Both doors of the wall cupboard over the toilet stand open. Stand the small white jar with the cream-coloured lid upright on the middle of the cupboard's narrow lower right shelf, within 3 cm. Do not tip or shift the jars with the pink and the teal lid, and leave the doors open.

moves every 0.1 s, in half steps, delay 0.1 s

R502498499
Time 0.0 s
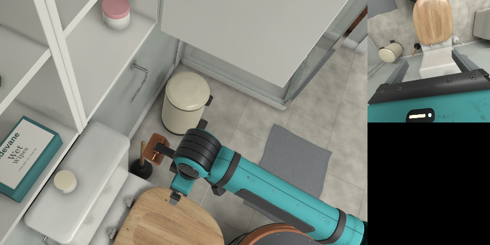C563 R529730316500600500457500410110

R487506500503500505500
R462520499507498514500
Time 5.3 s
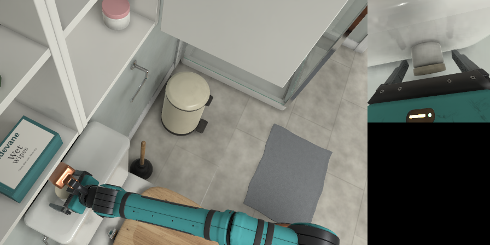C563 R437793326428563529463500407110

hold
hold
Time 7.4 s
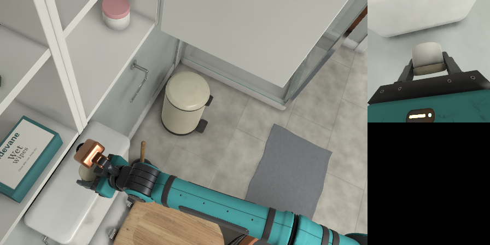C563 R462752330428563529462500407065

R575400526502504499500
R573398527
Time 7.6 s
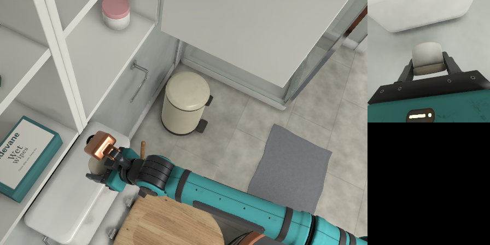C563 R469743332428563530462500408065

R571396528
R566394530500502500500
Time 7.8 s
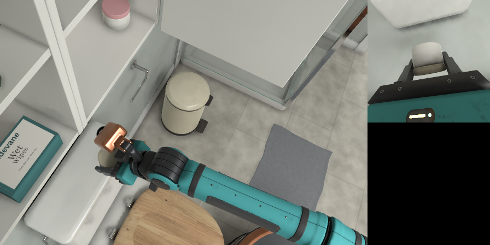C563 R476733335428563531461500408065

R564394531500504500500
R559392534
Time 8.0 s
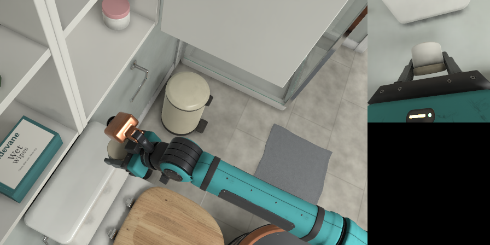C563 R482723338429563531460500408065

R557390535
R552388537500502500500
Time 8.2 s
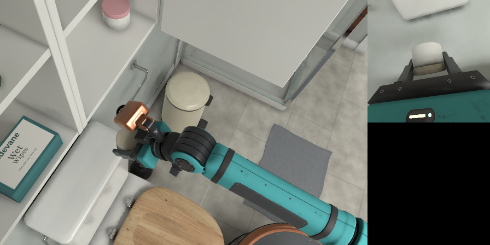C563 R486716340429563532459500409065

R547388537
R540386541
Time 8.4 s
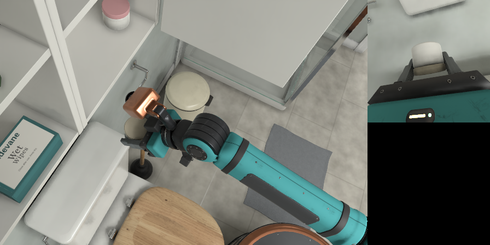C563 R493703344429563532459500409065

R535384541501502502500
R527384542
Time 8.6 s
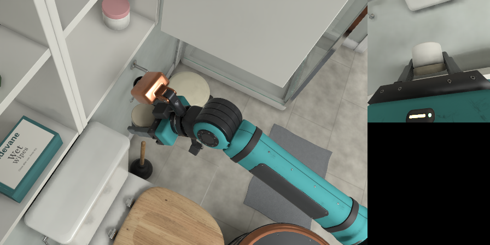C563 R497693348429563532458500409065

R517384545501504502500
R506392544
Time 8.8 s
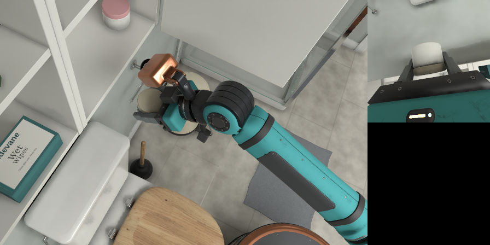C563 R500682352429563533458500409065

R495404540
R486426531
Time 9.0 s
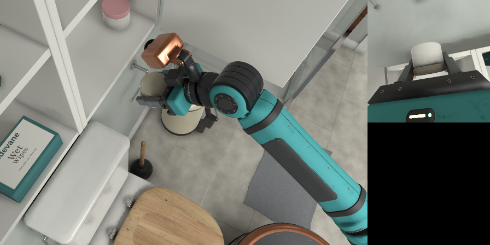C563 R500671357430563533457500410065

R482448522
R484470512
